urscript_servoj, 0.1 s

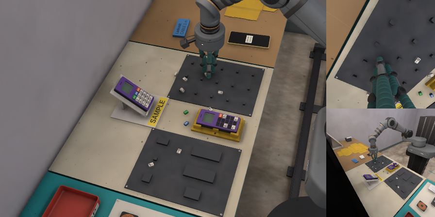R joints 78 -62 52 78 -16 59 71, 528 -279 801, 1 -1 -100, -98 22 -1, 19. Torso joints 690. Camera 265 735 1830, 27 -59 -76, -94 -34 -7
servoj([1.3534, -1.0738, 0.9010, 1.3580, -0.2794, 1.0219, 1.2452])
rq_move(217)
set_torso([0.690])

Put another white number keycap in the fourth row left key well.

servoj([1.4220, -1.1944, 0.8462, 1.4206, -0.2745, 1.0164, 1.3822])
rq_move(223)
set_torso([0.689])
